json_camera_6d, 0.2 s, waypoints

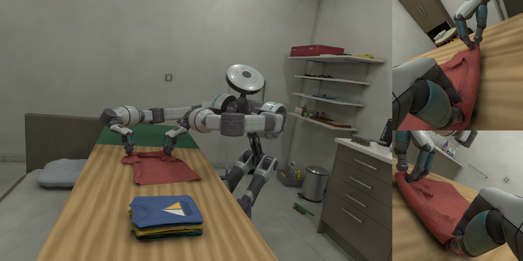R -390 116 1571, 18 98 -2, 77 -16 -62, 0, tips 21 50 154, 25 70 155, 7 55 151. L -170 127 1648, -22 97 10, 64 7 77, 0, tips 19 -49 153, 27 -70 154, 5 -67 155. Base. Camera 551, 11 -97 -22
{"right": {"position": [-0.390, 0.116, 1.571], "rotation": [0.608, -0.096, 0.788, 0.772, -0.156, -0.616], "gripper": 0.000, "thumb": [0.021, 0.050, 0.154], "index": [0.025, 0.070, 0.155], "middle": [0.007, 0.055, 0.151]}, "left": {"position": [-0.170, 0.127, 1.648], "rotation": [-0.739, -0.232, 0.632, 0.636, 0.071, 0.769], "gripper": 0.000, "thumb": [0.019, -0.049, 0.153], "index": [0.027, -0.070, 0.154], "middle": [0.005, -0.067, 0.155]}, "base": [0.000, 0.000, 0.000]}

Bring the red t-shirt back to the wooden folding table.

{"right": {"position": [-0.395, 0.121, 1.583], "rotation": [0.614, -0.095, 0.784, 0.768, -0.157, -0.621], "gripper": 0.000, "thumb": [0.026, 0.087, 0.137], "index": [0.029, 0.045, 0.144], "middle": [0.007, 0.049, 0.148]}, "left": {"position": [-0.174, 0.131, 1.659], "rotation": [-0.734, -0.229, 0.640, 0.641, 0.078, 0.764], "gripper": 0.000, "thumb": [0.026, -0.084, 0.136], "index": [0.029, -0.048, 0.145], "middle": [0.007, -0.054, 0.148]}, "base": [0.000, 0.000, 0.000]}
